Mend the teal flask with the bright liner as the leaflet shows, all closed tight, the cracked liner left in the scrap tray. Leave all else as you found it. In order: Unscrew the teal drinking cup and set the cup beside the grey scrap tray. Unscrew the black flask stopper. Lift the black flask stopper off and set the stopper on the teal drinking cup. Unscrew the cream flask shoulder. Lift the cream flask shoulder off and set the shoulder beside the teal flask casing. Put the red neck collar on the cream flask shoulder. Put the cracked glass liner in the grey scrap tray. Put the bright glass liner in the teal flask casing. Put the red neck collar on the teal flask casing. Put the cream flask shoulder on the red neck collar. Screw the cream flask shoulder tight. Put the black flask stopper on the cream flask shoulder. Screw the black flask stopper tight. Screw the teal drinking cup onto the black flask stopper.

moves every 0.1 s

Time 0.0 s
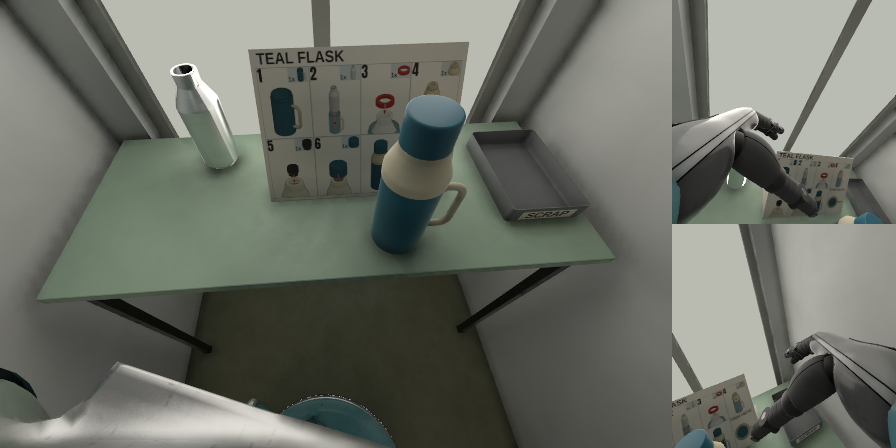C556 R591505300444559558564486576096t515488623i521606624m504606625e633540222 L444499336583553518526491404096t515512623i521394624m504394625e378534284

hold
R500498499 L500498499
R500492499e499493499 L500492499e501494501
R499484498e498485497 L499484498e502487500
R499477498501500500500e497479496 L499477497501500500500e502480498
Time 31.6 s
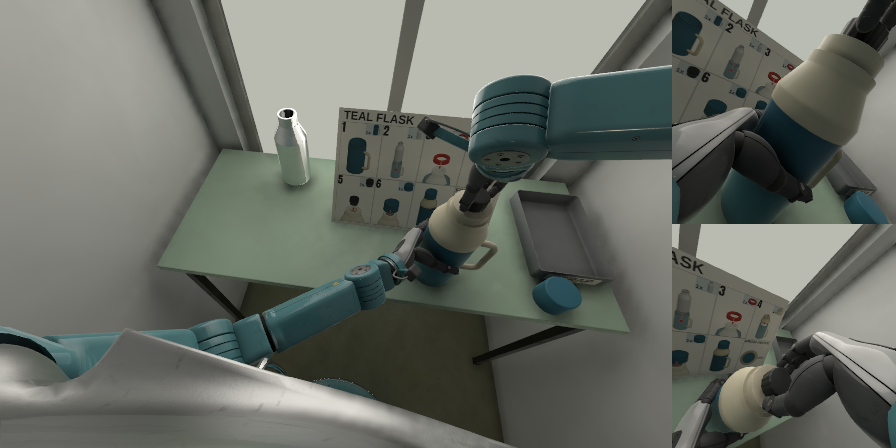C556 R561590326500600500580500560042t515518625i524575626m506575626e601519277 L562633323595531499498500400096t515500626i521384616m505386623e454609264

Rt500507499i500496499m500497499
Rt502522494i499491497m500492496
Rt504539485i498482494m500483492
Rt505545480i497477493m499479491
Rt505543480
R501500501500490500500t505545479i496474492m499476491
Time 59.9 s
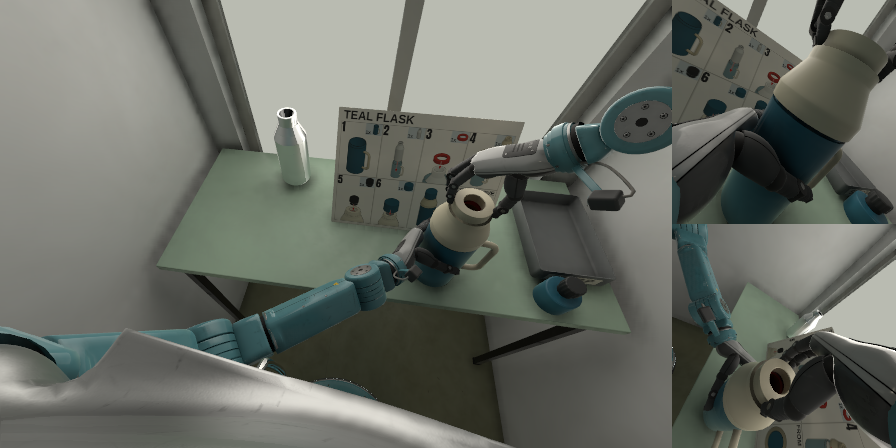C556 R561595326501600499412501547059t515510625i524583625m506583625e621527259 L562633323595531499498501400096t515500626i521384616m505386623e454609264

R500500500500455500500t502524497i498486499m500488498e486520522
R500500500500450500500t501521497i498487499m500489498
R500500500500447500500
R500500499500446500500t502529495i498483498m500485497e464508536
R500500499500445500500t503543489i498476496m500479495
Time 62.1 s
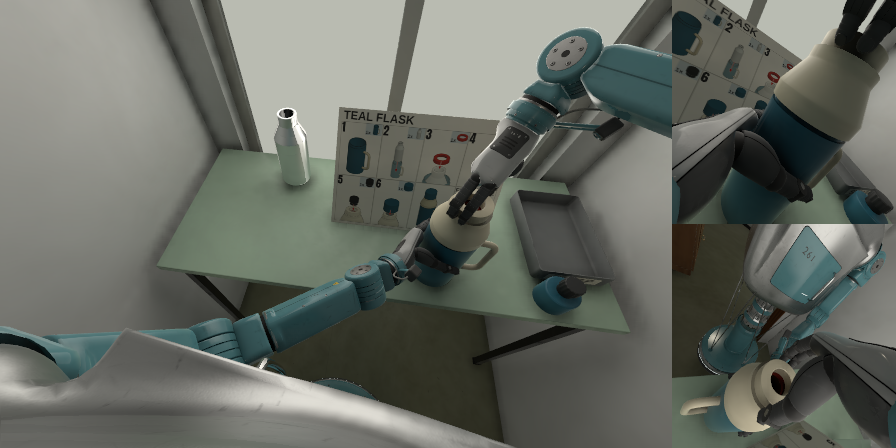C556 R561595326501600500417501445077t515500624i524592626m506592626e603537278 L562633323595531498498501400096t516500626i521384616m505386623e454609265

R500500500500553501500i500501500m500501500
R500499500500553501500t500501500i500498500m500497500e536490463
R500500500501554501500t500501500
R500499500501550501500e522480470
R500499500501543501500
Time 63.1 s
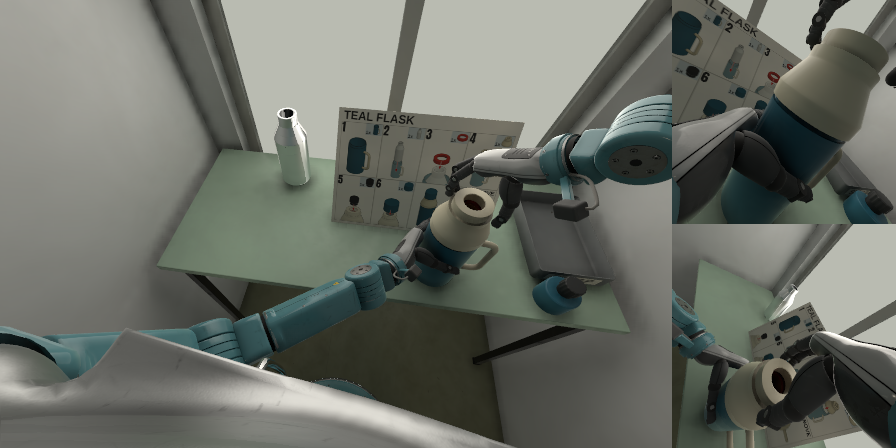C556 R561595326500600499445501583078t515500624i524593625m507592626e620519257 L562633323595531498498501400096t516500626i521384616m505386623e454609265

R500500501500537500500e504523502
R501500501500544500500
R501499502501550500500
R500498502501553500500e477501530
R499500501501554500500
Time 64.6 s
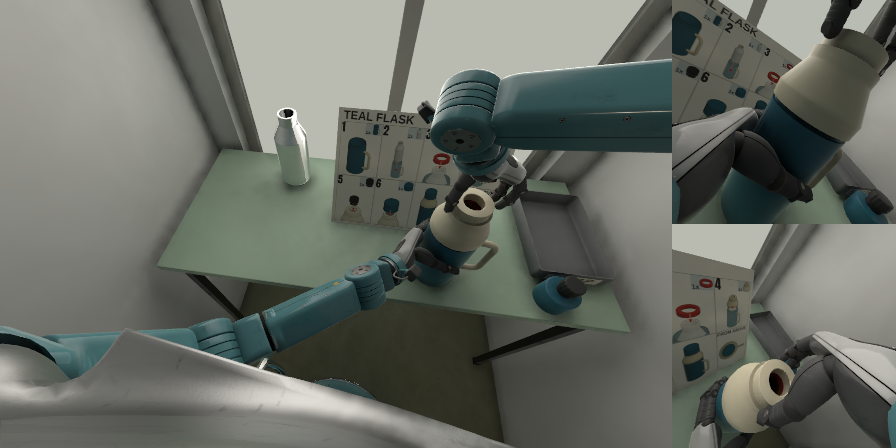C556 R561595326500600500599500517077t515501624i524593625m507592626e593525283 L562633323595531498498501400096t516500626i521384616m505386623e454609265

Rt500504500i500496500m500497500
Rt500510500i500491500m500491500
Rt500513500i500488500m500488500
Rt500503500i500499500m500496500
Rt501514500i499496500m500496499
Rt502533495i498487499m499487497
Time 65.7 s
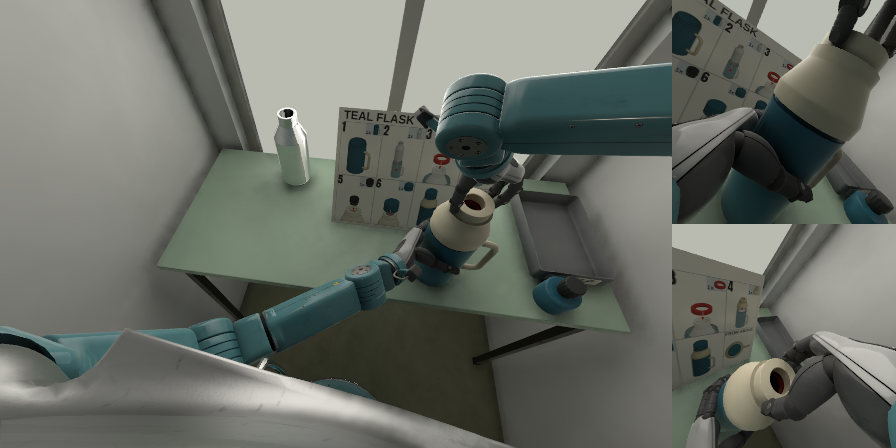C556 R561595326500600500595500533058t515511624i524584625m506584625e594524282 L562633323595531498498501400096t516500626i521384616m505386623e454609265

R501500501500456500500t503542488i498477497m500479495e527490481
R501500501500449500500t503536492i498481498m500483496
R500500500500446500500t502529494i499486498m500486497e535492470
R500500500500446500500t501523497i499489499m501489498
R500500500500445501500t501519498i499490500m501491499
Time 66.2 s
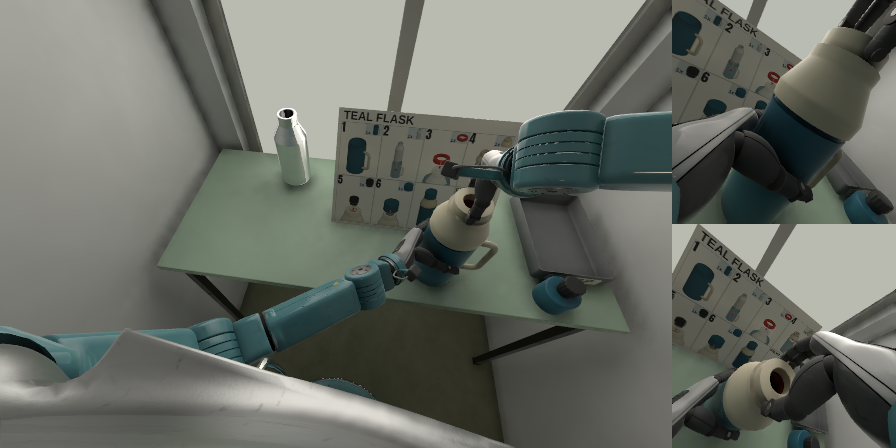C556 R561595326501600499531501595059t515510624i524584625m506584625e611521270 L562633323595531498498501400096t516500626i521384616m505386623e454609265

R500500500500447501500t501520497i499489499e531502466
R500500500500452501500t502528495i499486499m500486497
R499500499500456501500t503541490i498479497m500480495e509490483
R500500499500460501500t504549485i498474496m500475493
R500500500500466500500t505550483i498472495m500474493
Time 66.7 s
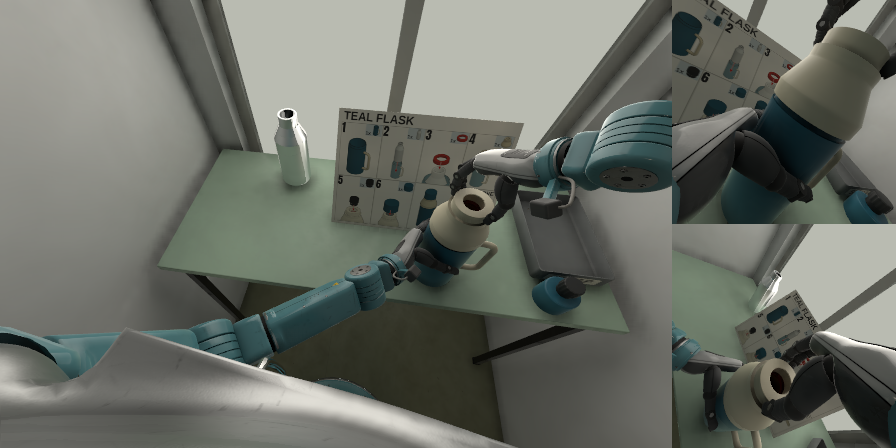C556 R561595326500600499452500588058t514511624i524584625m506584625e620519258 L562634323595530499498501400096t515500626i521384616m505386623e454609264

R500500501500469500500e503507498
R500500501500469500500t505545486i497475496m499476494
R500500500500467500500t505540489i497478497m499479495
R500500500500464500500t504534493i497482498m500482497
R500500500500461500500t503528495i498485498m500486497
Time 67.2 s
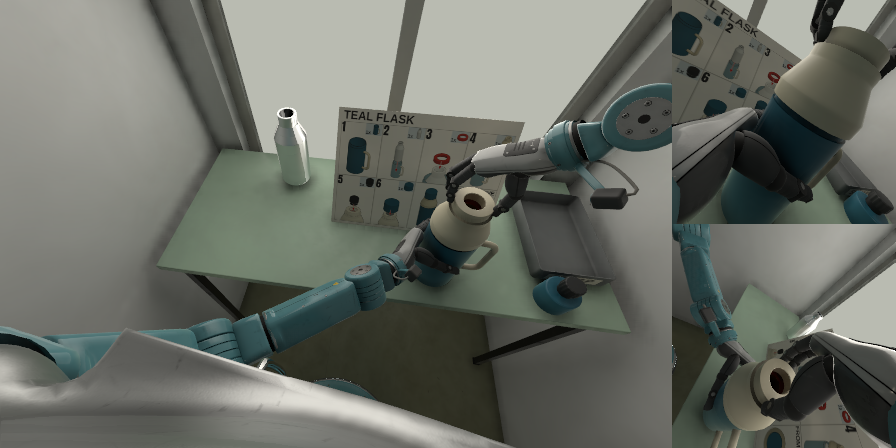C556 R561594326500600500411501546058t515511624i524584625m506584625e621527259 L562633323595531499498501400096t516500626i521384616m505386623e454609265

R500500500500455500500t502524496i499487499m500488498
R500500500500449500500t502521497i499488499m500489498e477517530
R499500500500446500500t502522497i499487499m501488498
R499500499500445500500t503531494i498483498m501484496
R500500499500445500500t503540490i498478497m500479495e458504536
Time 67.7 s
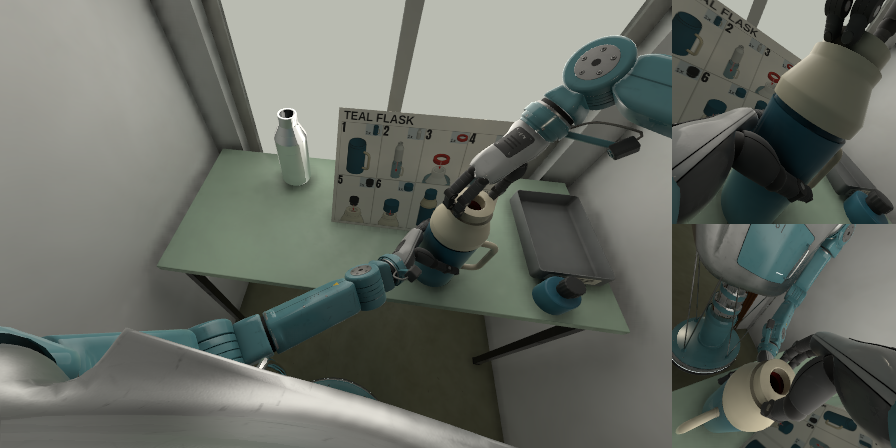C556 R561594326499600500410500456059t515510624i524584625m506584625e608537274 L562633323595531499498501400096t515500626i521384616m505386623e454609264

R500500500500447499500t504547486i498475496m500476494
R500499500500454499500t505548485i498474496
R501499499499464499500i498475496
R501500499500480499500t504545487i497477496m500478494
R501500500500493499500t504540490i497479497m500481495
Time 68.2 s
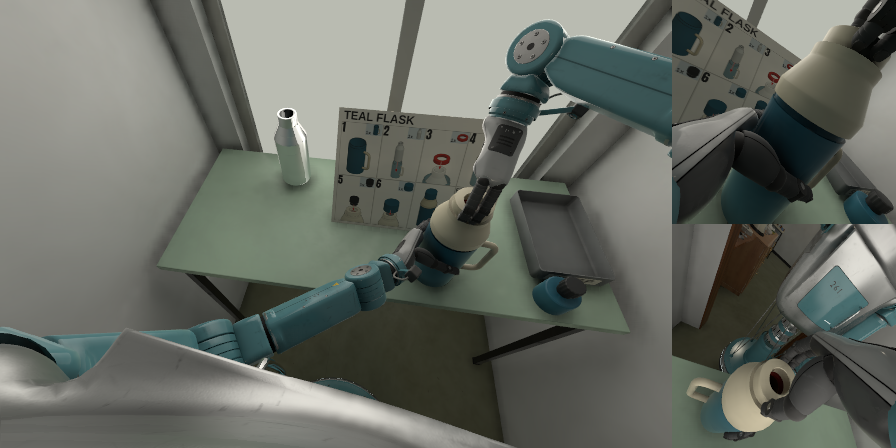C556 R560594326499600500453500412058t515510624i524583625m506583625e592537285 L562633323595531499498501400096t516500626i521384616m505386623e454609264

Rt503535493i498483498m500484497
Rt502529494i498485498m500486497
Rt502524496i499488499m500489498
Rt501512499i499494500m500494499
R501500500500501499500t500500501i500499500m500499500
R501500500500502499500t500499500i500501500m500501500
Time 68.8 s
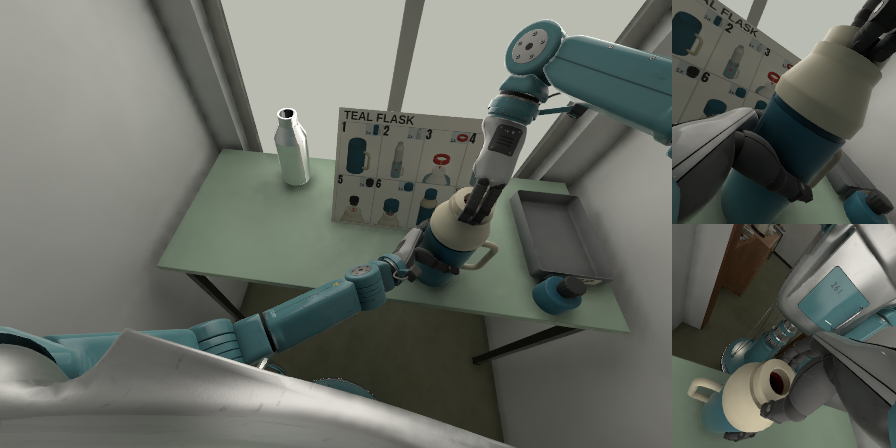C556 R561594326500600500452500412061t514508624i524584626m506584626e591537285 L562633323595531499498501400096t516500626i521384616m505386623e454609265

R501500500500503500500i500502500m500502500
R501500500500511500500t501499500i500502500m500502500e509497496
R501500500500524500500t501498500i500503500m500503500
R501500500500537500500t501491500i500508500m500508500
R500500500500547500500t501490500i500509500m500509500e539498473
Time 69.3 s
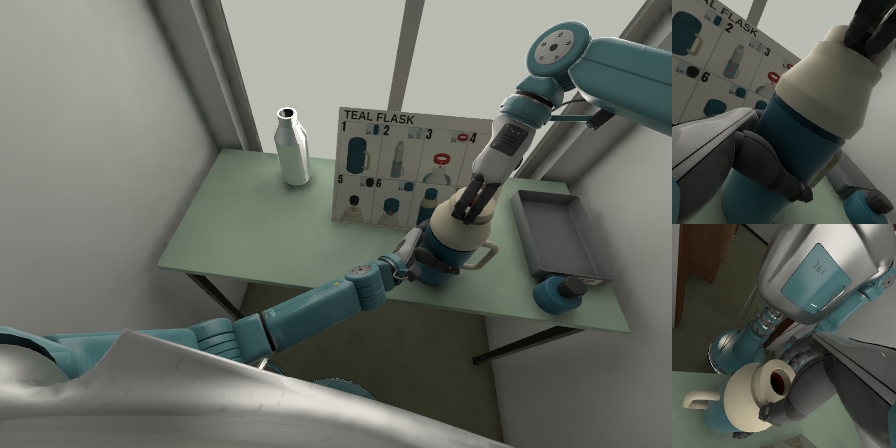C556 R561594326501600500427501432070t515504624i524589626m506589626e599537281 L562633323595531498498501400096t516500626i521384616m505386623e454609265

R500500500500552501500t501495500i500505500m500505500
R500500500500553501500t500501500i499500500m500500499e540492464
R500500500501553501500t500503500
R500500500501554500500i500498500
R500499500501550501500t500501500e521481471
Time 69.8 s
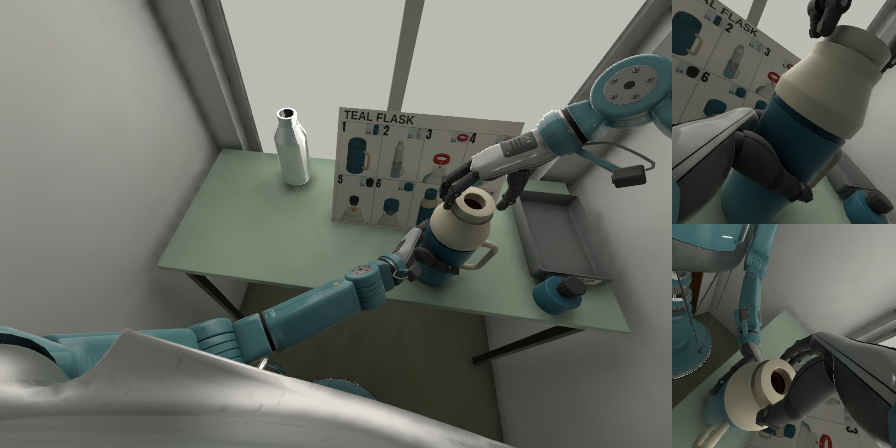C556 R561594326502600499402502521077t515501624i524593626m506592625e618532264 L562633323595531498498501400096t516500626i521384616m505386623e454609265

R499499500501543501500
R499500501500538501500e502467489
R500500500500535501500 Le500499499
R500499499500532500500e497480497
R499501499500530500500e502499497
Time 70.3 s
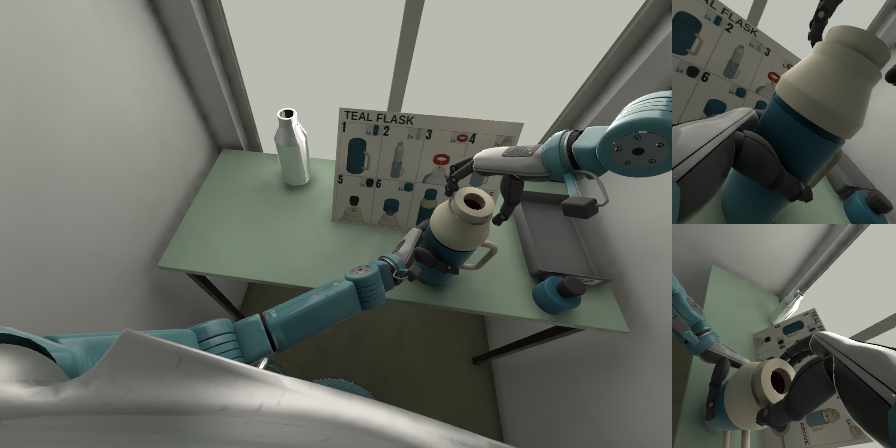C556 R561594326501600499438501578077t515501624i524592626m506592625e620519258 L562633323595530498498501400096t516500626i521384616m505386623e454609265

R499500501500531500500e505513499
R500500501500538500500e502521504 Le500500500
R501500501501546500500
R501499502501551500500
R500500501501553500500e476500531
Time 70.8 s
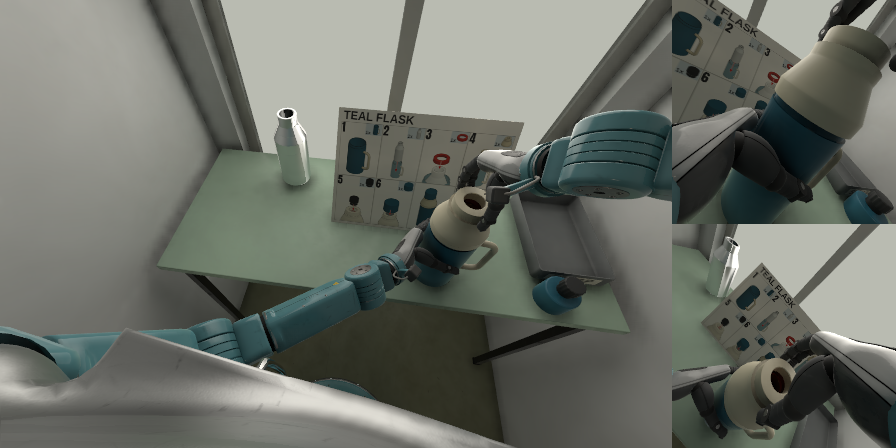C556 R561594326500600499506501600077t515501624i524592626m506592625e618525262 L562633323595531499498501400096t516500626i521384616m505386623e454609265

R500500501500553500500
R500500501500554499500e464499536
R500501500499554499500e461498534
R499501500500553499500
R499501500499547499500e468506523
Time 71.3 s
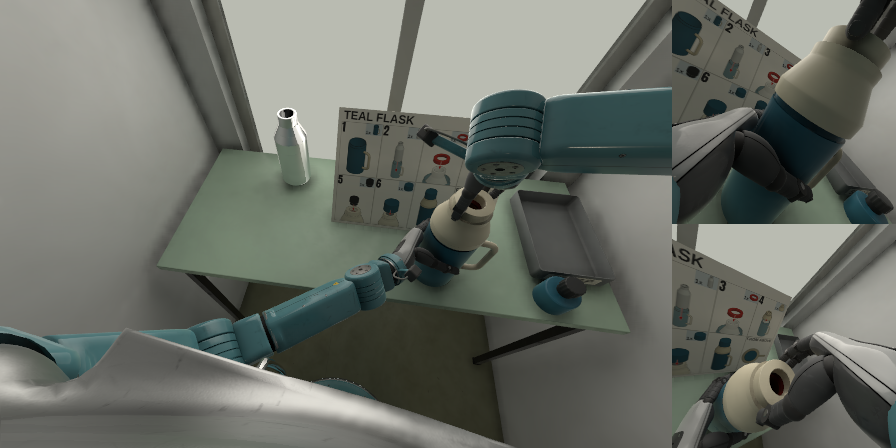C556 R561594326499600501586500552077t515501624i524592626m506592625e601526279 L562633323595530498498501400096t516500626i521384616m505386623e454609265

R499501500499538499500e471497517
R500500500499523499500
hold
hold
R500501500500500500500
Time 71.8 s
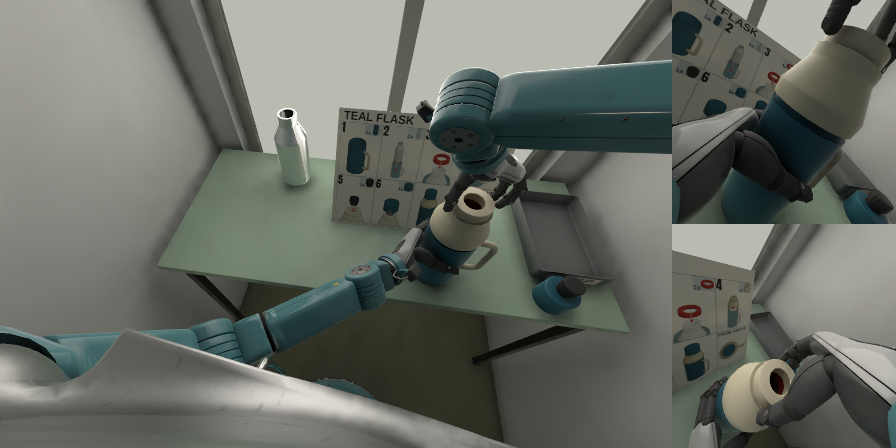C556 R561594326500600500599500517077t515501624i524592626m506592625e593525283 L562633323595531498498501400096t516500626i521384616m505386623e454609265

hold
hold
Rt500505500i500496500m500495501
Rt500510500i500490500m500489501
Rt500511500i500489500m500488500
Rt500502500i499500500m500498500
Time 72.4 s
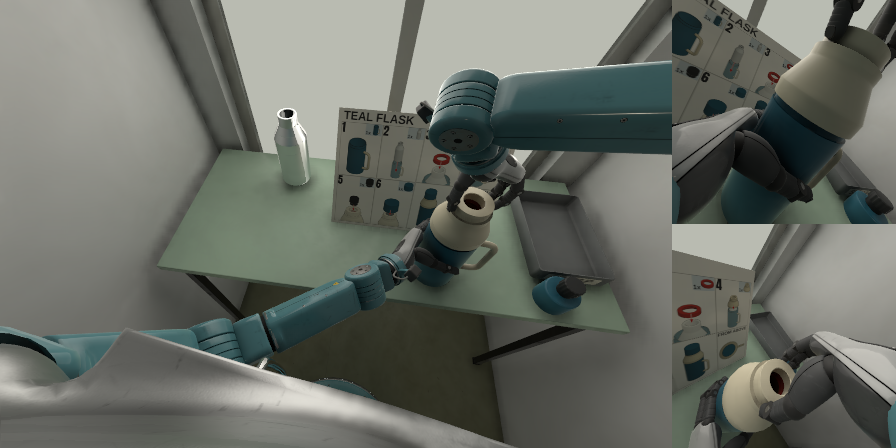C556 R561594326500600500599500517063t515507625i524585626m506585626e593526283 L562633323595531499498501400096t516500626i521384616m505386623e454609265

Rt500510500i499497500m500497499
Rt502530496i499487499m500488497
Rt504546488i498477497m500478494
Rt504547487i498476497m500477494
R500500500500494500500t504549484i498472495m499474493e502494498
R501500501500480500500m499473493
R501500501500466500500t504548484m499474493
